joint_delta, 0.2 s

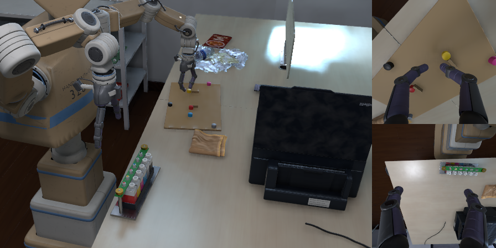R joints 153 36 -112 125 -75 49 85, 280 -247 386, 0 0 -100, 0 100 0, 126, tips 0 -74 146, 0 74 147. L joints 91 74 -123 63 -60 15 -36, 293 640 52, 0 -2 -100, 49 87 -1, 23, tips 0 20 146, 0 -20 147. Torso joints 501. Base. Camera 728 -1227 1094, -19 82 -55, 97 24 2

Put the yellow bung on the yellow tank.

Rt500500500i500500500 L454454490365520570503500t500500500i500501500 B500500500
